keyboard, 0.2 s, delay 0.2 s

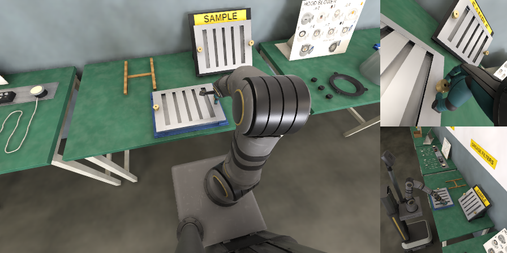R 131 560 488, 0 100 0, 21 0 98, 19, tips 13 17 90, 14 62 91, 6 37 62. Base. Camera 603, 0 86 50, 100 0 0

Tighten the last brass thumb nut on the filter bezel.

> w1 q7 x1
